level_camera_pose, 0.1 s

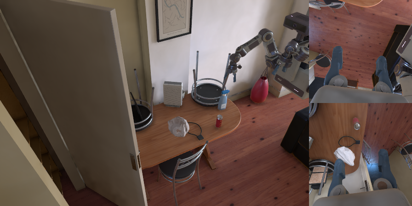R 557 1172 1578, -12 96 -24, 71 -9 -70, 72. L 755 898 1267, -9 99 7, 92 5 39, 72. Base. Camera 2388, -4 66 75, 100 6 0
R639793644488596476571491430072 L689724567491599507592505539072 B500500500

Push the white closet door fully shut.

R639793644488596475574492434072
